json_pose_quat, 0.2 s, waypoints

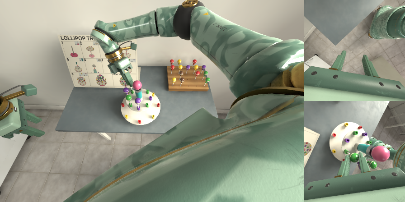R 455 -147 200, -43 -10 -90, -89 -15 44, 25. L 432 219 233, 0 0 -100, -100 -2 0, 48. Base. Head -33 60. Camera 103 -37 638, 42 -28 -86, -55 -83 0
{"right": {"position": [0.455, -0.147, 0.200], "rotation": [0.181, 0.745, -0.628, -0.135], "gripper": 0.025}, "left": {"position": [0.432, 0.219, 0.233], "rotation": [0.002, 0.715, -0.700, 0.001], "gripper": 0.048}, "base": [0.000, 0.000, 0.000], "head": [-0.583, 1.040]}

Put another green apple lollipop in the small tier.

{"right": {"position": [0.456, -0.147, 0.201], "rotation": [0.183, 0.745, -0.627, -0.137], "gripper": 0.032}, "left": {"position": [0.433, 0.220, 0.233], "rotation": [0.006, 0.714, -0.700, 0.007]}, "head": [-0.580, 1.041]}
